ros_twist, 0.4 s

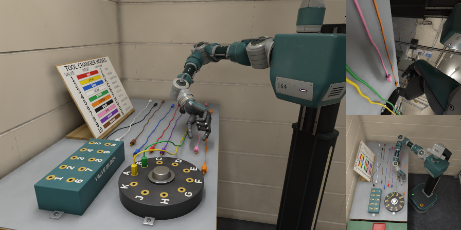R 356 -150 57, 55 60 -58, -77 64 -7, 17, tips 15 24 125, 15 70 125, 6 43 74, -10 40 66, -21 39 60. Base. Camera 808 504 404, -45 -83 -32, -88 47 1

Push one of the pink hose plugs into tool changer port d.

twist: {linear: {x: -0.001, y: 0.000, z: -0.036}, angular: {x: 0.01, y: -0.02, z: -0.02}}
gripper: {position: 0.017}
thumb: {thumb_x: 0.000, thumb_y: 0.000, thumb_z: 0.000}
index: {index_x: 0.000, index_y: 0.000, index_z: 0.000}
middle: {middle_x: 0.000, middle_y: 0.000, middle_z: 0.000}
ring: {ring_x: 0.000, ring_y: 0.000, ring_z: 0.000}
little: {little_x: 0.000, little_y: 0.000, little_z: 0.000}
cmd_vel: {linear: {x: 0.000, y: 0.000}, angular: {z: 0.000}}
